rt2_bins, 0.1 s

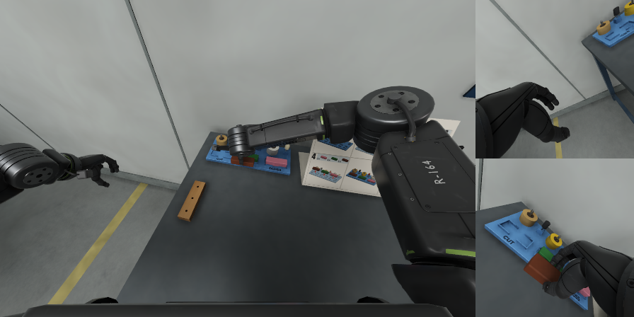R 541 -18 98, -1 0 -100, 97 -23 -1, 25, tips 12 20 104, 20 57 105, 5 57 106, -8 36 47, -18 35 43. L 426 407 143, 0 -1 -100, -100 -6 0, 42, tips 13 -12 105, 19 -66 105, 5 -66 106, -9 -34 55, -18 -33 50. Base. Head 0 48. Camera 132 2 557, 67 0 -74, 0 -100 0

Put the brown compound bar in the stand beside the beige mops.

0 139 140 128 128 128 128 223 128 128 128 128 128 128 128 128 128 128 128 128 128 128 128 128 128 128 128 128 128 123 128 128 128 128 128 128 128 128 128 128 128 128 128 128 128 128 128 128 128 128
